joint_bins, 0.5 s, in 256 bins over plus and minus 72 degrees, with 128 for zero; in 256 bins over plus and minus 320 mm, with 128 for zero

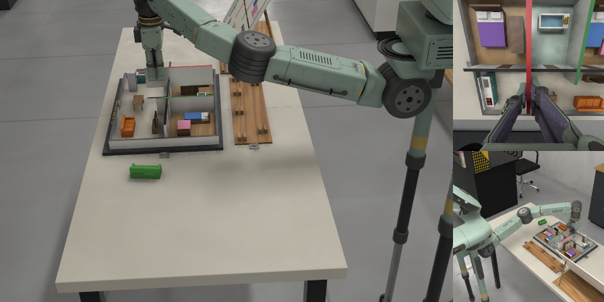R joints -4 104 84 54 82 104 128, 820 -260 92, 0 0 -100, 0 100 0, 5. Torso joints 557. Camera 661 1231 838, -1 -83 -56, -100 4 -3

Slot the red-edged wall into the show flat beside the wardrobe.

127 126 129 130 129 126 127 1 128
